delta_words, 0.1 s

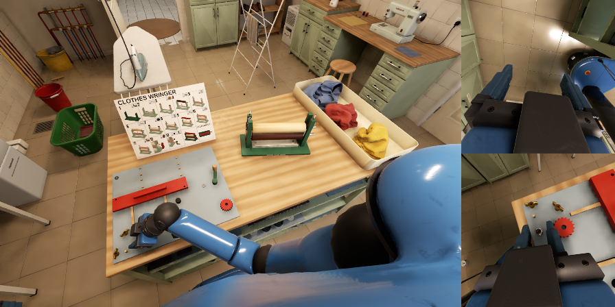R -334 713 169, -67 73 -12, -18 0 98, 32. L -729 782 -36, 0 100 0, 94 0 35, 94. Base. Head -21 52. Camera 1624, 0 79 61, 100 0 0

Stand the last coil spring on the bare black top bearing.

R left 9 down 19 near 5 tipaway 0 L right 0 B500500500 E499500
